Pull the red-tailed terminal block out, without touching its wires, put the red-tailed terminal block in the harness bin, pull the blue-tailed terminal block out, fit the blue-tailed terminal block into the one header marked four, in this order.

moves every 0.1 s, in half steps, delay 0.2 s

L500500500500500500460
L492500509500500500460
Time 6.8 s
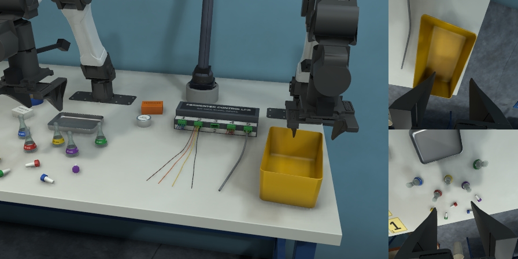C528 R414605472501600499598499481075 L560607444499600499598501482075

L477498523497500500470
L457498548
L436496575
L420496597
L412498609
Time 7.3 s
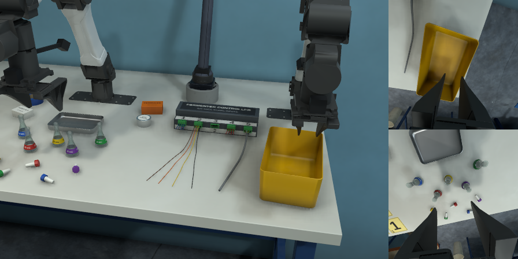C528 R414605472501600499598499481075 L556607449499600500598501480034

L405502613497490503500
L403506614
L403516614
L404526611
L410540603
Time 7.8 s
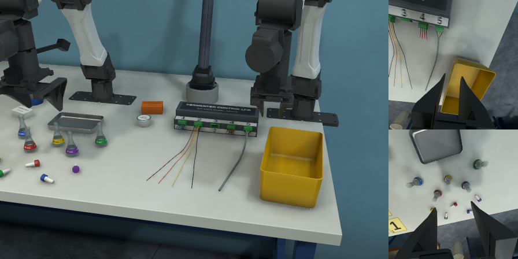C528 R414605472501600499598499481075 L539607471499600500597501477034

L418550588
L432554565
L448550543497486503500
L460540522
L473528508
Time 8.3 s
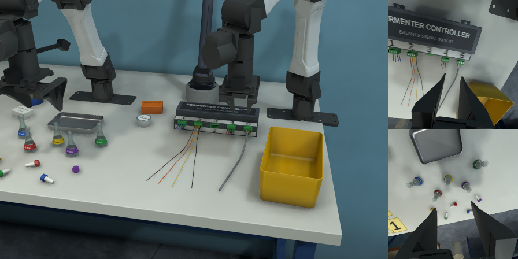C528 R414605472501600499598499481075 L526615491500600501598500478034

L481518503
L487512501
hold
hold
hold
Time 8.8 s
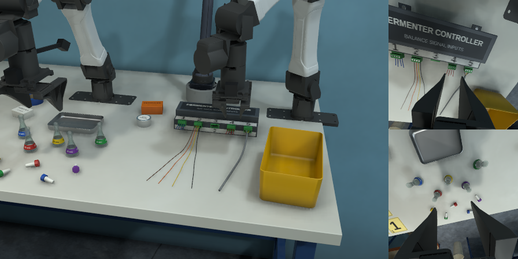C528 R414605472501600499598499481075 L522620494499600500598501482034

L497502497499498498500
hold
hold
hold
L499502498
L495510504500502506500
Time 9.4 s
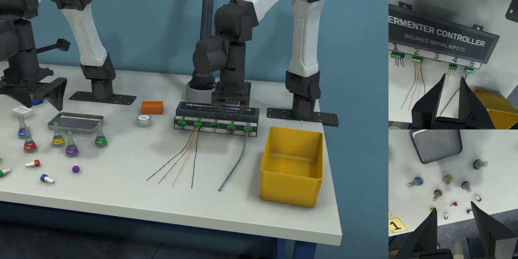C528 R414605472501600499598499481075 L521620494499600500598501482034

L494522508499506508500
L494534511502508509500
L488540508
L486538502
L487532498
L489522496
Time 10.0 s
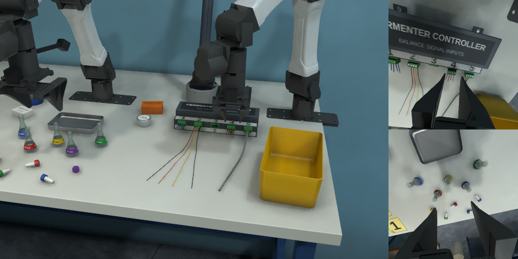C528 R414605472501600499598499481075 L522624496498600501598502480034

hold
hold
hold
hold
hold
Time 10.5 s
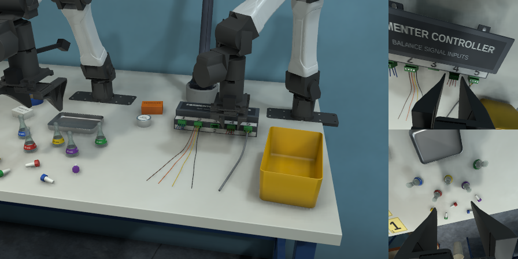C528 R414605472501600499598499481075 L521628495496600501598504479034

hold
L502502499501502502492
L502502496500502500466
hold
L499502498
hold
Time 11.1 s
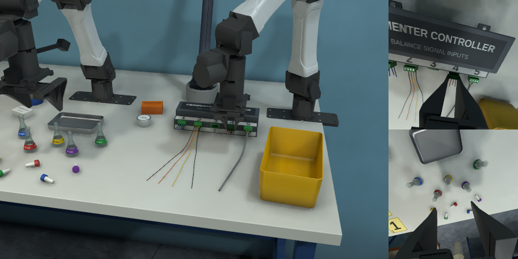C528 R414605472501600499598499481075 L521628495496600501598504479019

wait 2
L488502481491504502500
L481500463483504505500
L474500440471502507500
L470498420463498509500
L465498403457496511500
L460496391450496512500
L458494383445496514500
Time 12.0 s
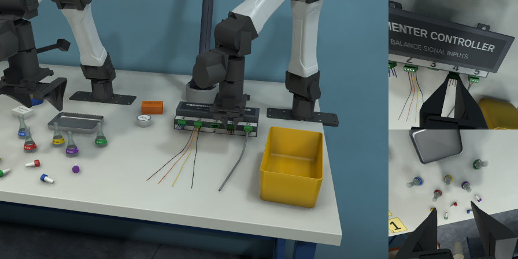C528 R414605472501600499598499481075 L521628494497600500598503479019

L455494377444496515500
L455494377444496515500
hold
L460494394
hold
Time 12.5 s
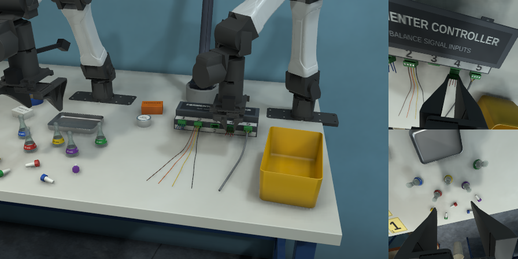C528 R414605472501600499598499481075 L519628487495599491598503480019

L496494480
L509480498504502499500
L524462509517504498500
L540434503526506496500
L557414498533508492500
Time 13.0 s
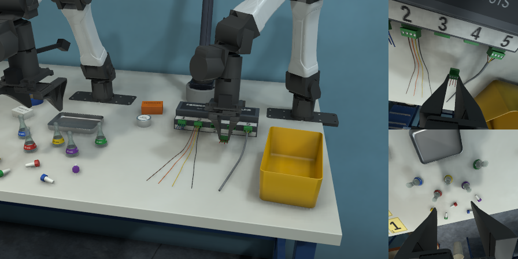C528 R414605472501600499598499481075 L516626478491597477598504482019

L575402485536510490500
L592402478538512488500
L611418472535512488500
L623438467
L627466457519514491500
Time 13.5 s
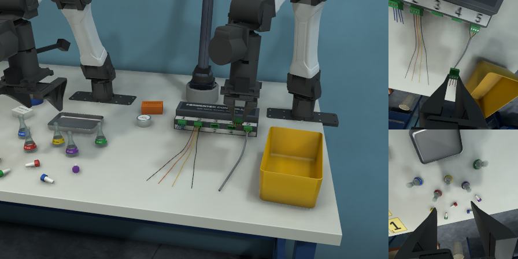C528 R414605472501600499598499481075 L526609468492599490598507484019

L624494447512514495500
L613534443
L595570448
L562602461
L530622471
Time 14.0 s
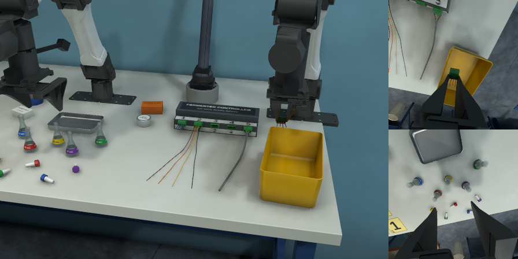C528 R414605472501600499598499481075 L547607459496600498599504484019

L506614476
L494598476
L490574474
L492554475
L493534480
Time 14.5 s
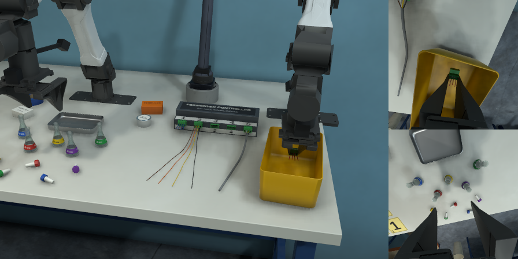C528 R414605472501600499598499481075 L554626458497600502598504480019

hold
hold
hold
L496504495498502501515
hold
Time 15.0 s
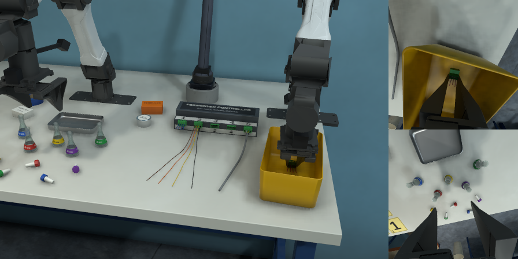C528 R414605472501600499598499481075 L553631455495600498598504479019

hold
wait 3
L498478501
L498450501
L495410507498500501500
L490380516501498502500
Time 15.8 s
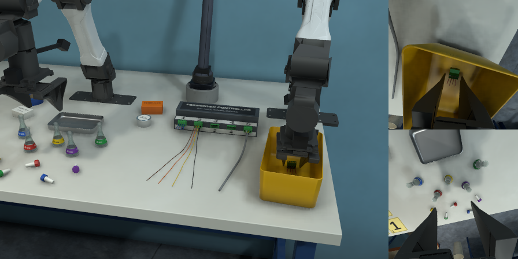C528 R414605472501600499598499481075 L553631455495600497598504479034

L473372539
L452380564
L426410592516496497500
L404440609
L391472612516492497500
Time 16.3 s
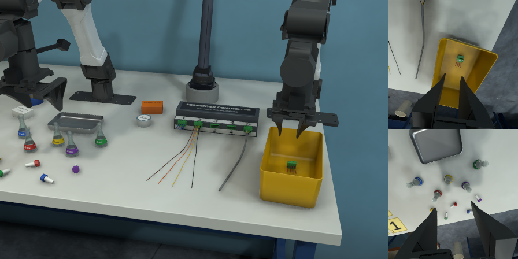C528 R414605472501600499598499481075 L547610455493599492597505477034

L381492607
L379512599509488498500
L376526593
L375538588504486499500
L374546584
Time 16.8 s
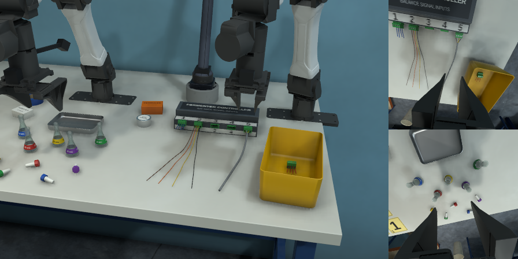C528 R414605472501600499598499481075 L526606475494600499596505474034

L372552578
L372554573500486503500
L378556565
L389552555
L412544543
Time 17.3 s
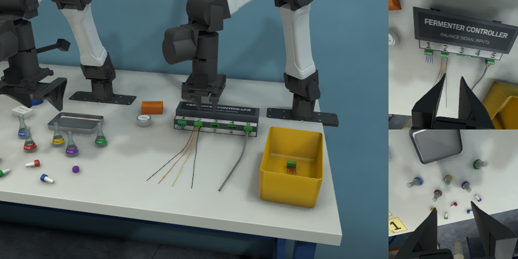C528 R414605472501600499598499481075 L503615493496600502597504474034

L436532530
L456520517
L471514509
L481508503498494501500
L489506499
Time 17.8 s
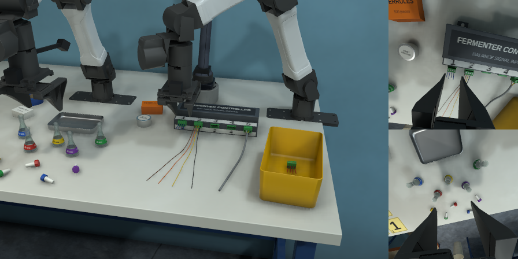C528 R414605472501600499598499481075 L490622501495600502597505478034

hold
hold
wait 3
L499512498499496498500
L500524500500496497500
L503534500
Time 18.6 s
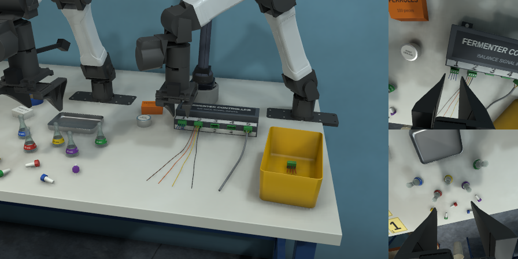C528 R414605472501600499598499481075 L489622501495600502598506479034

L500536500
L499532498
L495524497
L493518495
hold
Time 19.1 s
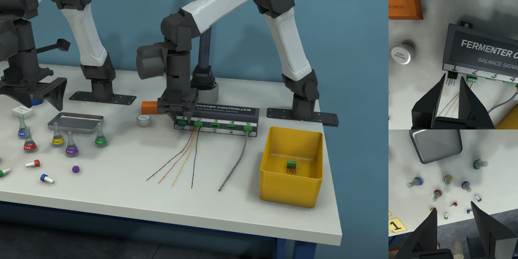C528 R414605472501600499598499481075 L490627502497600503598504480034

hold
hold
hold
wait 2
L496502498498502501492
L495498497498504501466
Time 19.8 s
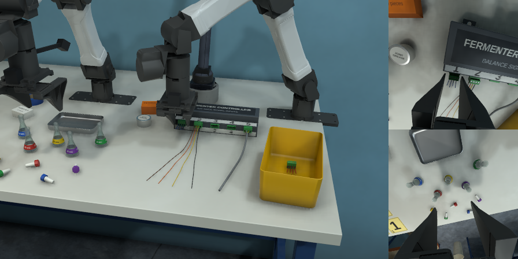C528 R414605472501600499598499481075 L489629501496600502598505480034

hold
hold
hold
hold
hold
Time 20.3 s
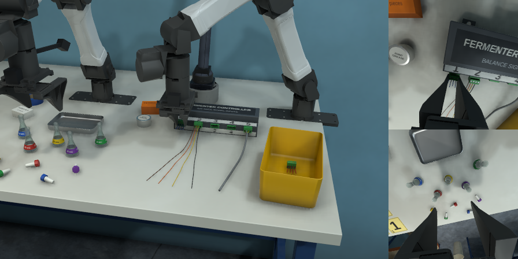C528 R414605472501600499598499481075 L489629501496600502598504479019

L490500480490502504500
L485502462483500505500
L483502441473498505500
L478502421467496508500
L475502408460494509500
L471502395454494511500
L469500389448494511500
L468500385447494512500
L466500386
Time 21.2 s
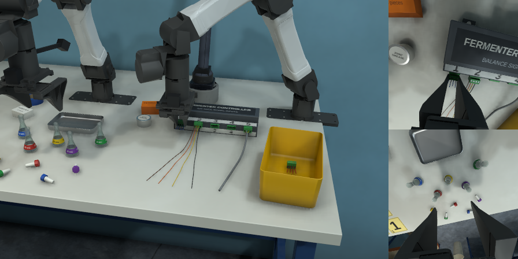C528 R414605472501600499598499481075 L489629500497600502598504480019

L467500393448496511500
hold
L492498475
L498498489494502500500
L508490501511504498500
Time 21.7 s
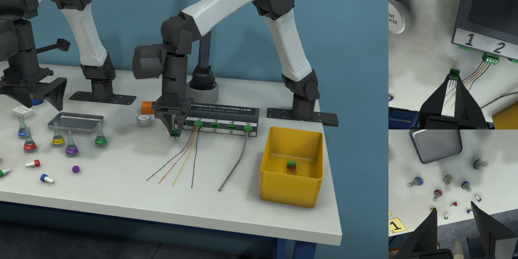C528 R414605472501600499598499481075 L485629487492598481598505483019

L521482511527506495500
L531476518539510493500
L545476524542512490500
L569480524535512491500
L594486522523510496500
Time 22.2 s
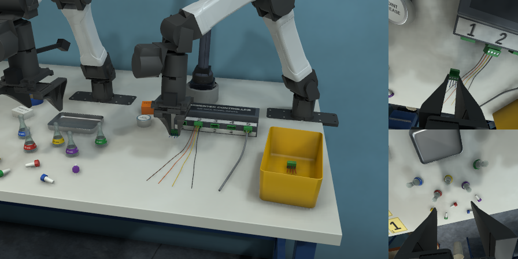C528 R414605472501600499598499481075 L486627484492599486598506483020

L621492516
L634498510
L626510504
L607520504498508504500
L570524510
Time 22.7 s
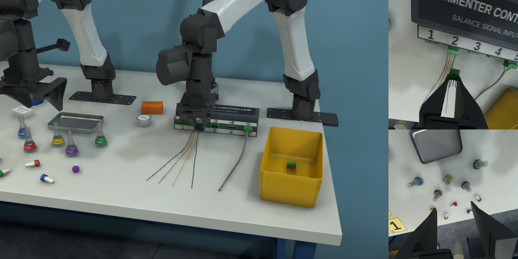C528 R414605472501600499598499481075 L504624487496600500598504482019

L536524516497506505500
L510518515
L498512510
L494506505
L494502502
